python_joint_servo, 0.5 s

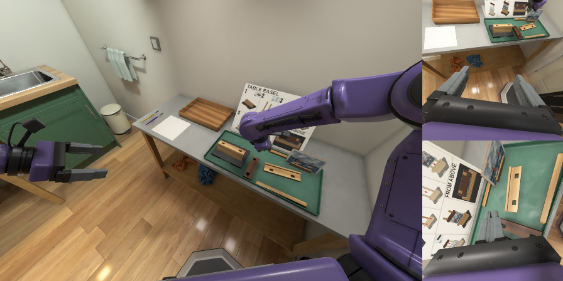R joints 146 16 21 111 -54 -77 9, 507 -304 165, 19 -59 -78, -92 17 -35, 2. L joints 152 109 54 127 91 92 -60, 407 296 287, 36 -67 -65, -87 -49 1, 94. Torso joints 696. Camera 130 -8 632, 68 -7 -73, -11 -99 0
right.servo_j([2.543, 0.279, 0.360, 1.943, -0.948, -1.348, 0.150])
right.gripper.move(0.002)
left.servo_j([2.646, 1.897, 0.939, 2.212, 1.591, 1.611, -1.039])
left.gripper.move(0.094)
torso.move(0.696)

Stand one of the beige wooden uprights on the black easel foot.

right.servo_j([2.415, 0.380, 0.229, 1.957, -1.656, -1.191, -0.204])
right.gripper.move(0.006)
